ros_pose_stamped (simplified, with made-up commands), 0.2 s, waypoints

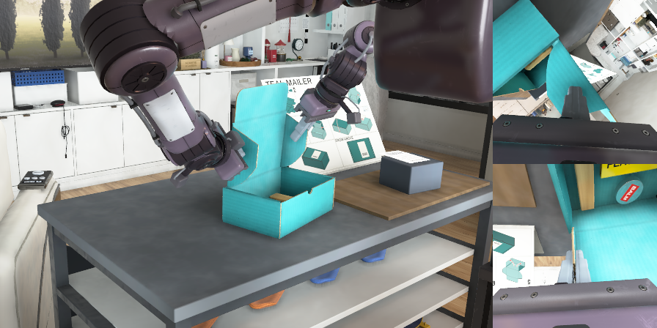R 532 -142 169, 59 10 -80, -16 99 0, 3. L 489 75 165, 47 -84 -28, 69 15 71, 0. Base. Camera -392 796 462, 74 -62 -27, -64 -77 2
right_pose: {position: {x: 0.5317, y: -0.1420, z: 0.1692}, orientation: {x: -0.077, y: 0.947, z: 0.028, w: 0.312}}
right_gripper: {position: 0.0026}
left_pose: {position: {x: 0.4890, y: 0.0753, z: 0.1654}, orientation: {x: 0.649, y: 0.470, z: -0.068, w: 0.595}}
left_gripper: {position: 0.0000}
base: {forward: 0.0000, left: 0.0000, turn_left: 0.000}

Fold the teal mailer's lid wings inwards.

right_pose: {position: {x: 0.5166, y: -0.1450, z: 0.1564}, orientation: {x: -0.080, y: 0.939, z: 0.033, w: 0.333}}
right_gripper: {position: 0.0040}
left_pose: {position: {x: 0.4728, y: 0.0711, z: 0.1559}, orientation: {x: 0.649, y: 0.470, z: -0.069, w: 0.594}}
